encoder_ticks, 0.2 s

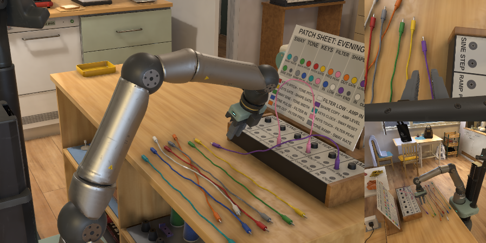R joints -6 22 -6 85 31 80 72, 556 114 75, -8 47 -88, 98 18 1, 21. Torso joints 270. Base. Camera -234 -982 677, 45 80 -39, 87 -49 0
1985,2298,1978,3012,2397,2959,2867,21,270,0,0,2048

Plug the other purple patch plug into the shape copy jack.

1979,2304,1985,3040,2418,2930,2871,21,270,0,0,2048
